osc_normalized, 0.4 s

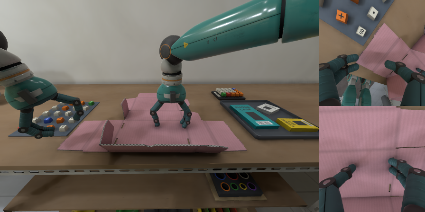R 548 -38 19, 1 -1 -100, 1 -100 1, 76, tips 0 -46 145, 12 45 146, -12 48 146. L 483 279 55, 15 -23 -96, 54 -79 28, 54, tips 0 36 134, 12 -36 135, -12 -35 135. Base. Head 0 28. Camera 197 1 272, 88 0 -47, 0 -100 0

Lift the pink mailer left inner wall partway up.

[0.000, 0.000, 0.000, 0.000, 0.000, 0.000, -0.21, 0.000, 0.000, 0.000, 0.000, 0.000, 0.000, 0.000, 0.000, 0.000, -0.017, 0.023, -0.169, 0.001, -0.001, 0.005, 0.14, 0.000, 0.000, 0.000, 0.000, 0.000, 0.000, 0.000, 0.000, 0.000, 0.000, 0.000, 0.000, 0.000, 0.000]
